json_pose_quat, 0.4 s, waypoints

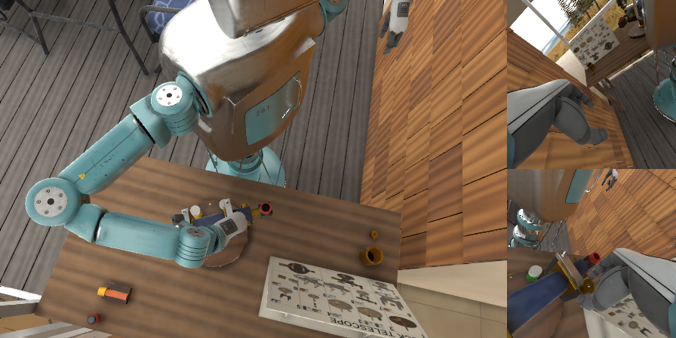R 291 -297 232, 0 0 -100, 16 99 0, 23, tips 15 21 124, 15 73 126, 6 43 73. L 171 460 305, 0 0 -100, -77 64 0, 33, tips 15 -14 124, 15 -80 125, 6 -44 74. Base. Camera 424 -368 1122, -24 25 -94, 67 74 2
{"right": {"position": [0.291, -0.297, 0.232], "rotation": [0.001, -0.078, -0.997, 0.000], "gripper": 0.023, "thumb": [0.015, 0.021, 0.124], "index": [0.015, 0.073, 0.126], "middle": [0.006, 0.043, 0.073]}, "left": {"position": [0.171, 0.460, 0.305], "rotation": [0.001, -0.425, 0.905, -0.001], "gripper": 0.033, "thumb": [0.015, -0.014, 0.124], "index": [0.015, -0.080, 0.125], "middle": [0.006, -0.044, 0.074]}, "base": [0.000, 0.000, 0.000]}

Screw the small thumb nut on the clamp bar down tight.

{"right": {"position": [0.291, -0.297, 0.233], "rotation": [0.001, 0.327, -0.945, -0.001], "gripper": 0.022, "thumb": [0.015, 0.020, 0.124], "middle": [0.006, 0.043, 0.074]}, "left": {"position": [0.172, 0.460, 0.304], "rotation": [0.002, -0.425, 0.905, -0.002], "index": [0.016, -0.080, 0.125]}}
